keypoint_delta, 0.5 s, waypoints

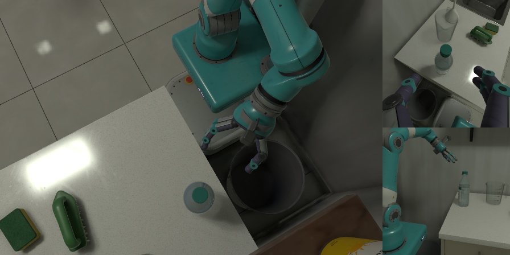R 73 648 119, -42 73 -53, -86 -13 50, 83, tips 0 -49 122, 10 48 123, -10 49 123. Camera 955, 0 97 26, 100 0 0

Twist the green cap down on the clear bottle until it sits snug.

done
